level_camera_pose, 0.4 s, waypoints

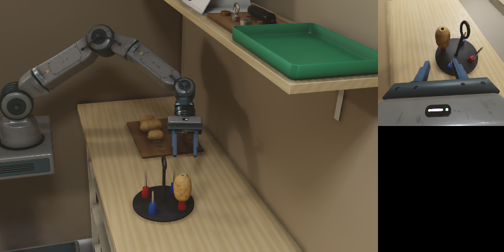R 14 738 1363, 3 67 -74, -100 0 -5, 54. Camera 875, 2 43 90, 100 -4 0
R503684591503567426400500495054

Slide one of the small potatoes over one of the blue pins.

R500680617525582448410500456054
